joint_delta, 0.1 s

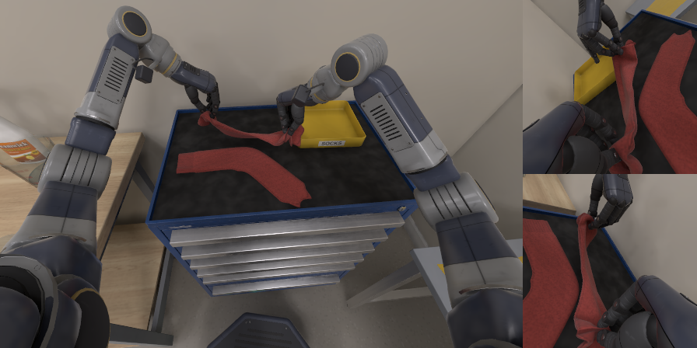R joints 16 75 -50 80 62 -85 2, 566 -4 309, 2 3 -100, 67 74 4, 0, tips 15 36 124, 21 48 125, 4 46 125, -12 47 122, -27 87 110. L joints 32 80 -42 54 84 -97 -59, 608 220 311, 8 -1 -100, -26 97 -3, 0, tips 18 -44 124, 24 -57 125, 4 -47 126, -12 -47 121, -28 -49 109. Torso joints 565. Base. Head 7 50. Camera 111 10 663, 64 8 -77, 12 -99 0

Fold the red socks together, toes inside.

R515467492578491484531500t506540477i497477487m501489493r500501500l500501500 L536459506575509467541500t503461475i495521490m502513492r500499501l500499500 B500500500
